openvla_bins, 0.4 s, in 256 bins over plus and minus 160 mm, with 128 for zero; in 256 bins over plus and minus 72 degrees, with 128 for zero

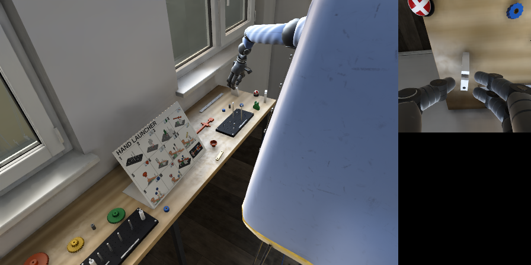R 236 -317 1759, -11 66 75, -69 49 -53, 31, tips 0 -28 176, 15 26 178, -15 26 178. Base. Camera 1701, -8 -78 -62

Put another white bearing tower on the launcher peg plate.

129 141 140 127 128 128 32 128 134 128 128 123 128 128 123 128 128 128 128
